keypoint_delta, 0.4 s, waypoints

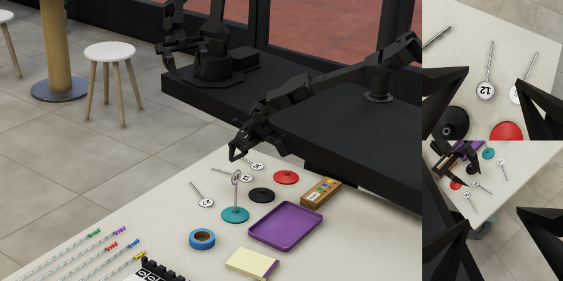R -56 698 1678, 24 82 -52, -93 4 -36, 66. L 82 855 1515, -38 89 25, 55 0 83, 66. Camera 1675, 0 47 88, 100 -1 0

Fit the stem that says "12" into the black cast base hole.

R500500500500500500500500500 L487526510500504495502502494
